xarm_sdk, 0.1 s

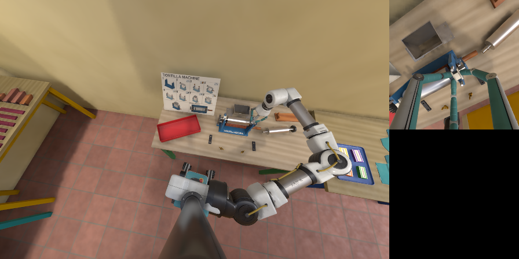R 580 -278 162, 0 0 -100, -80 -60 0, 18, tips 0 -12 198, 20 12 199, -10 4 197. Base. Camera 84 6 1018, 34 11 -93, 28 -96 -1
arm.set_servo_cartesian([579.6, -277.7, 162.1, -180.0, 0.0, -53.4])
arm.set_gripper_position(87)
arm.move_thumb(0.0, -12.0, 197.8)
arm.move_index(20.2, 11.7, 199.3)
arm.move_middle(-9.9, 4.4, 197.4)
base.move(0.0, 0.0, 0.0)

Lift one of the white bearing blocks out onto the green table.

arm.set_servo_cartesian([580.2, -276.9, 193.4, -180.1, 0.0, -53.4])
arm.set_gripper_position(14)
arm.move_thumb(0.0, -9.6, 197.1)
arm.move_index(10.4, 6.1, 196.7)
arm.move_middle(-6.8, 3.7, 196.4)
base.move(0.1, -0.1, 0.0)
